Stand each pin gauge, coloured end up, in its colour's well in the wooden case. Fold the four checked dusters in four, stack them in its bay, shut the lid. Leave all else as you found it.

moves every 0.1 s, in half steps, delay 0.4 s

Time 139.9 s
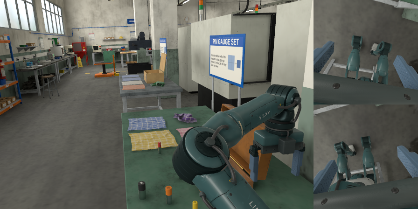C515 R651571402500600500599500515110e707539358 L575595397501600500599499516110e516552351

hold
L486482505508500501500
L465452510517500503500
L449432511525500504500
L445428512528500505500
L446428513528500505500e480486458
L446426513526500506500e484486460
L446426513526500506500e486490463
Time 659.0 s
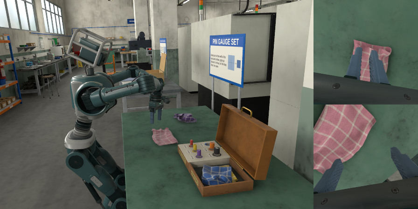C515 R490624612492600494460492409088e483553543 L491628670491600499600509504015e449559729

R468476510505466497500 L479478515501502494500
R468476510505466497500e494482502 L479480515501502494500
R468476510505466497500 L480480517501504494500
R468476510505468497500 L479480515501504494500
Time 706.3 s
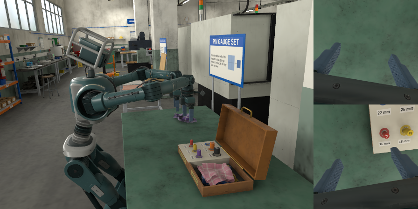C515 R537613585499600500525501403088e490558529 L524613638500600500507500400088e469559692

B500541501
B500541500
B500541500
B500540501
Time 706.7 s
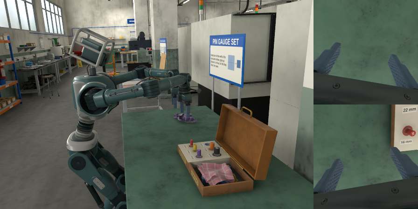C515 R534613605499600500525501403088e488558547 L522613658500600500507500400088e467559710

B500539501
B500539500
B500538500
B500537501
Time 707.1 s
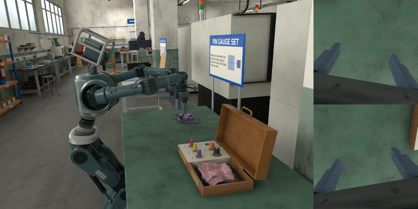C515 R532613620499600500525501403088e485558564 L519613674500600500507500400088e464559727

B501536501
B501535500
B500534500
B500532500
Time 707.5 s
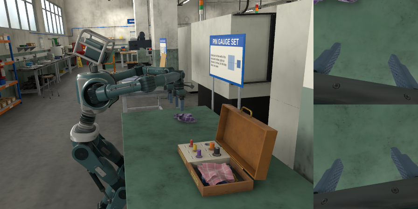C515 R530613636499600500525501403088e483558580 L517613690500600500507500400088e461559743

B500531501
B500529501
B500527500
B500526500
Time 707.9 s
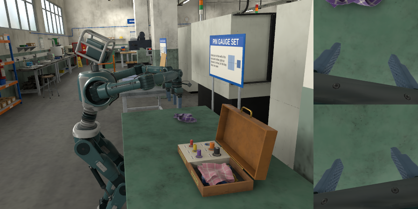C515 R528613651499600500525501403088e481558594 L515613705500600500507500400088e459559758

B500524500
B500522500
B500521500
B500519501
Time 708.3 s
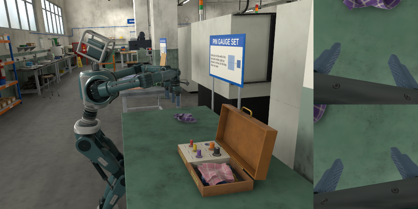C515 R526613664499600500525501403088e479558606 L513613718500600500507500400088e457559769

B500517501
B500514500
B500512500
B500510500
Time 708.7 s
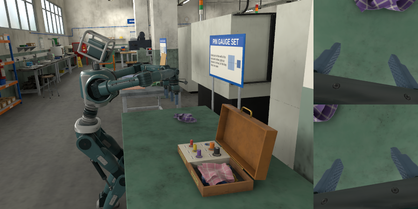C515 R524613672499600500525501403088e478558615 L511613726500600500508500400088e456559778

B500509500
B500506500
B500504500
hold
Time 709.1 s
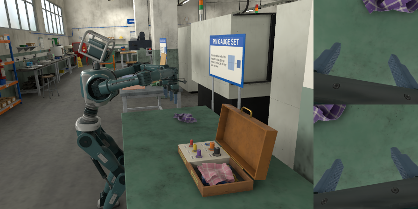C515 R524613678499600500526501403088e477558620 L510613732500600500508500400088e455559784

hold
hold
R497500495500502500460 L504502495499486498460
R493500493500502500460 L507504493499472496460
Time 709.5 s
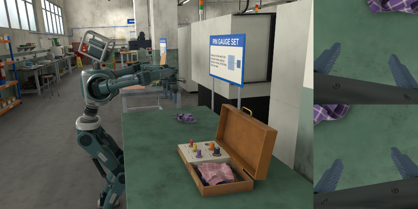C515 R523613681499600500526501403088e477558622 L510613734500600500508500400088e455559785

R492500489500502500460 L509506491498466494463
R492500489500504500460 L509506491498466494500
R491500491500504500466 L509506491498466494500
R491500491 L509504491498466494500
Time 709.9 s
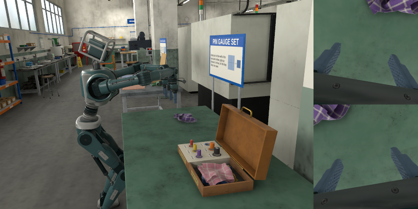C515 R522613680499600500525501403079e477558621 L511614734501600499517499402074e455559785

R491500491500502500500 L509504491498468494500
R492500489500504500500 L509504491498468494500
R492500489 L509506491498466494500
R492500489500504500500 L509506491497466495500
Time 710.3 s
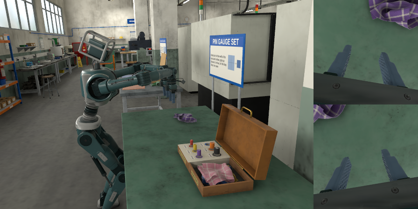C515 R521613678499600500523501403043e476558618 L513615732505600499541496409046e455560785

R491500491 L509504491497466495500
R491500491500504500500 L509504491498466494500
R491500491 L509504491498466494500
R490500490500502500500 L509504491498468494500
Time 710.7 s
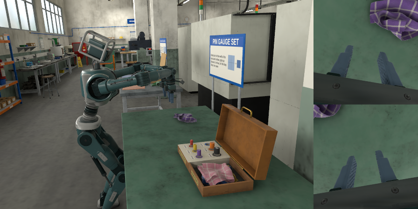C515 R519613676499600500521501402036e475557615 L514616730509600499560494420046e456560784

R492500489500502500500 L509504491498468494500
R493500490500504500500 L509506491498466494500
R491500491500504500500 L508506494498466494500
R491500491 L508506494497466495500
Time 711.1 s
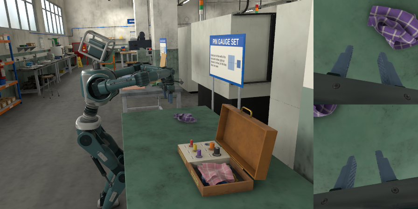C515 R517613674500600500518501402036e474557613 L516617728513599500577490437046e456560782

R493500490500502500500 L513510491495466493500
R493500490500504500500 L518518487494466495500
R493502490 L520522486493468493500
R493500490500502500500 L518522487491466494500e505506487
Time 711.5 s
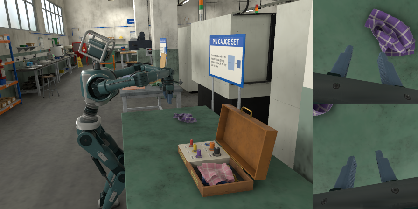C515 R515613672500600500516501401036e473557610 L518618727517599502591485461046e457560780

R494500492500502500500 L518520487491466494500
R494500492500504500500 L521520488493466493500
R494500492 L521522488493466493500
R493500490498502501500 L519522489491468491500
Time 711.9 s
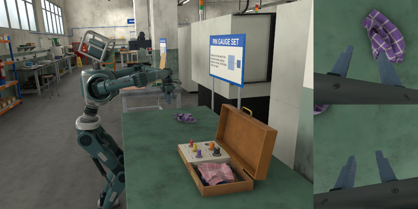C515 R514613670500600501514501401036e472557608 L522622724520598502597480486046e458562777

R493500490 L519520489491468491500
R493500490500502500500 L519520489493466493500
R495500489500504500500 L518520487491466494500
R494500492 L518520487491466494500
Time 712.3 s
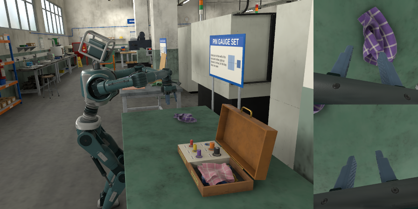C515 R512613668500600500512500401036e471557606 L526627721525597501596475512046e460564773

R494500492500502500500 L519520489493466493500
R493500490500502500500 L519522489493466493500
R493500490500504500500 L521520488491468491500
R494500492 L521520488491466491500
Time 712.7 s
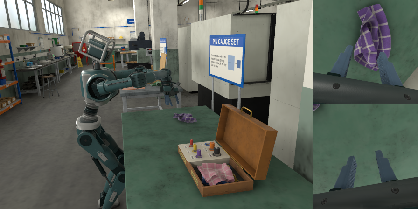C515 R511613666500600500510500400036e470558604 L529630719528596502590473534046e461567770

R494500492500502500500 L519522489491466494500
R494500492500502500500 L518520490492470496500
R495500493 L510510493495480496500
L503504498
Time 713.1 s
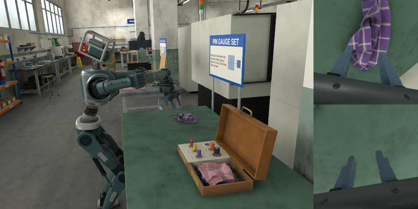C515 R510613664500600500508500400036e468558602 L534635716532595504578472556046e462570765

hold
hold
L504514499
L508528501
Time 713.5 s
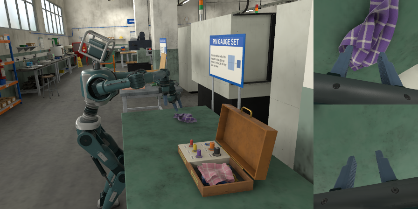C515 R509613663500600500507500400036e468558600 L536638715534594505565473571046e463572761

L511536502
L513534501
L512534499502502499500
L510536500
